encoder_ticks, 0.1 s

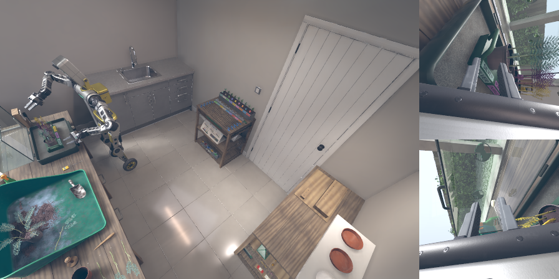R joints 104 67 -102 134 30 -60 -27, 504 -204 322, 91 13 -40, -34 -33 -88, 30. L joints 44 78 -84 129 -33 -26 -19, 432 205 133, 81 -46 -36, 4 -57 82, 30. Torso joints 486. Base. Camera 489 1828 1475, -57 -38 -73, -64 76 11
3236,2806,884,3572,2390,1368,1744,30,2547,2937,1096,3512,1673,1754,1837,30,486,0,0,2048

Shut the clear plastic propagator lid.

3284,2711,917,3509,2444,1315,1846,30,2460,2953,1122,3537,1516,1696,2022,30,485,0,0,2048
